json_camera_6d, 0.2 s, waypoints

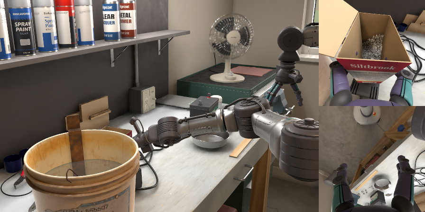R 331 -6 907, 1 95 30, -98 7 -19, 83, tips 0 -50 96, 8 49 97, -8 49 97. L -114 119 994, -82 31 48, 41 -28 87, 47, tips 0 29 96, 8 -30 97, -8 -29 97. Camera 548, -1 -95 -30
{"right": {"position": [0.331, -0.006, 0.907], "rotation": [0.207, 0.295, -0.933, -0.978, 0.073, -0.194], "gripper": 0.083, "thumb": [0.000, -0.050, 0.096], "index": [0.008, 0.049, 0.097], "middle": [-0.008, 0.049, 0.097]}, "left": {"position": [-0.114, 0.119, 0.994], "rotation": [-0.404, -0.908, -0.107, 0.407, -0.284, 0.868], "gripper": 0.047, "thumb": [0.000, 0.029, 0.096], "index": [0.008, -0.030, 0.097], "middle": [-0.008, -0.029, 0.097]}}

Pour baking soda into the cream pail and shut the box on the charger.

{"right": {"position": [0.331, -0.006, 0.907], "rotation": [0.207, 0.296, -0.932, -0.978, 0.073, -0.194], "gripper": 0.083, "thumb": [0.000, -0.050, 0.096], "index": [0.008, 0.049, 0.097], "middle": [-0.008, 0.049, 0.097]}, "left": {"position": [-0.114, 0.119, 0.994], "rotation": [-0.403, -0.909, -0.108, 0.407, -0.284, 0.868], "gripper": 0.032, "thumb": [0.000, 0.006, 0.090], "index": [0.008, -0.012, 0.094], "middle": [-0.008, -0.009, 0.093]}}
